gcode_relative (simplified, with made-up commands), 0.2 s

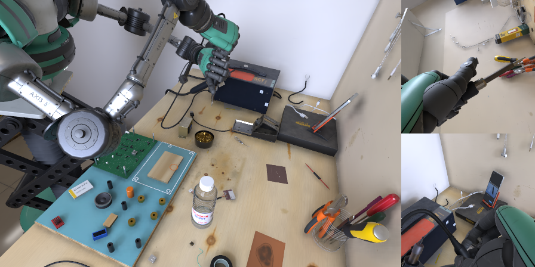R 580 -64 321, 11 63 -77, 99 -17 0, 4, tips 17 32 124, 17 58 125, 7 45 62, -11 43 56, -22 42 51. L 624 -100 244, 90 -40 -18, 35 90 -28, 0, tips 66 -95 79, 22 -52 79, 5 -48 75, -12 -46 71, -29 -46 67. Base. Camera 434 -728 558, 13 76 -64, 99 -10 7

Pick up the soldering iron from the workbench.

T1 G91 G1 X0.0 Y0.0 Z0.0 A0.0 B0.0 C0.0 S4.8
T1 M100 (thumb) 0.0 -2.4 0.1
T1 M100 (index) -0.5 2.0 -0.8
T2 M100 (middle) 0.0 1.0 -1.0
T2 M100 (little) 0.0 -0.4 -1.0
